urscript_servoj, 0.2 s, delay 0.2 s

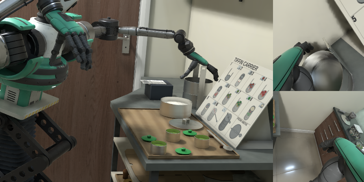R joints 120 100 -58 137 -81 102 -133, 327 -334 311, -1 0 -100, 98 -18 -1, 96, tips 15 -12 123, 21 106 124, 4 106 125, -13 107 122, -28 104 102. L joints 133 83 -123 79 84 -53 21, 554 587 120, 2 -5 -100, -92 -39 0, 96, tips 15 35 108, 21 -128 108, 4 -128 110, -12 -129 106, -30 -124 85. Torso joints 187. Base. Camera 838 -1458 535, -26 94 -23, 95 29 8
servoj([2.1009, 1.7428, -1.0121, 2.3941, -1.4210, 1.7814, -2.3266]) # right
rq_move(0) # right
set_thumb([0.015, -0.012, 0.123]) # right
set_index([0.021, 0.106, 0.124]) # right
set_middle([0.004, 0.106, 0.125]) # right
set_ring([-0.013, 0.107, 0.122]) # right
set_little([-0.028, 0.104, 0.102]) # right
servoj([2.3197, 1.4570, -2.1410, 1.3741, 1.4683, -0.9330, 0.3689]) # left
rq_move(0) # left
set_thumb([0.015, 0.035, 0.108]) # left
set_index([0.021, -0.128, 0.108]) # left
set_middle([0.004, -0.128, 0.110]) # left
set_ring([-0.012, -0.129, 0.106]) # left
set_little([-0.030, -0.124, 0.085]) # left
set_torso([0.187])
set_base([0.000, 0.000, 0.0000])

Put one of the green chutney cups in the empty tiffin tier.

servoj([2.4006, 1.6496, -2.0305, 1.6188, 1.3341, -1.1270, 0.4194]) # left
set_thumb([0.015, 0.036, 0.106]) # left
set_index([0.021, -0.130, 0.107]) # left
set_middle([0.004, -0.130, 0.108]) # left
set_ring([-0.012, -0.131, 0.104]) # left
set_little([-0.031, -0.125, 0.084]) # left
